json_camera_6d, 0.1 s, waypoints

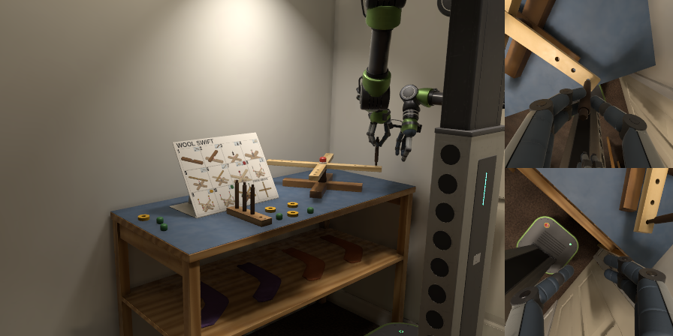R 601 -53 1883, -11 92 38, 6 -38 92, 43, tips 0 -31 145, 12 30 146, -12 29 146. L 551 -109 2050, -3 98 19, 97 -2 25, 5, tips 0 9 146, 12 -13 147, -12 -13 147. Base. Camera 1351, 0 -98 -21
{"right": {"position": [0.601, -0.053, 1.883], "rotation": [-0.992, -0.128, 0.014, 0.062, -0.378, 0.924], "gripper": 0.043, "thumb": [0.000, -0.031, 0.145], "index": [0.012, 0.030, 0.146], "middle": [-0.012, 0.029, 0.146]}, "left": {"position": [0.551, -0.109, 2.050], "rotation": [-0.247, -0.190, 0.950, 0.969, -0.020, 0.248], "gripper": 0.005, "thumb": [0.000, 0.009, 0.146], "index": [0.012, -0.013, 0.147], "middle": [-0.012, -0.013, 0.147]}, "base": [0.000, 0.000, 0.000]}

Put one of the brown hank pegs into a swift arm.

{"right": {"position": [0.601, -0.053, 1.883], "rotation": [-0.992, -0.124, 0.018, 0.064, -0.379, 0.923], "gripper": 0.043, "thumb": [0.000, -0.031, 0.145], "index": [0.012, 0.030, 0.146], "middle": [-0.012, 0.030, 0.146]}, "left": {"position": [0.551, -0.103, 2.051], "rotation": [-0.248, -0.195, 0.949, 0.969, -0.025, 0.248], "gripper": 0.000, "thumb": [0.000, 0.002, 0.143], "index": [0.012, -0.006, 0.144], "middle": [-0.012, -0.007, 0.145]}, "base": [0.000, 0.001, 0.000]}
